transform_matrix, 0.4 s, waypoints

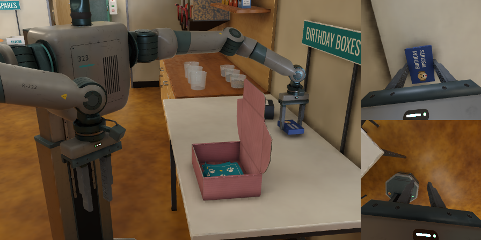R 454 -256 998, 0 0 -100, 0 -100 0, 44. L 402 858 830, 0 0 -100, -60 -80 1, 78. Base. Camera 1088 -643 1474, -64 68 -36, 73 68 -1
right matrix: 1.000 0.001 -0.002 0.454 0.001 -1.000 -0.003 -0.256 -0.002 0.003 -1.000 0.998; gripper: 0.044
left matrix: 0.797 -0.604 -0.003 0.402 -0.604 -0.797 -0.004 0.858 0.000 0.005 -1.000 0.830; gripper: 0.078
base: 0.000 0.000 0.000

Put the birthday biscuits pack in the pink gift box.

right matrix: 1.000 0.005 0.003 0.453 0.005 -1.000 -0.006 -0.257 0.003 0.006 -1.000 0.998
left matrix: 0.797 -0.604 0.001 0.389 -0.604 -0.797 0.000 0.837 0.001 -0.001 -1.000 0.918; gripper: 0.077
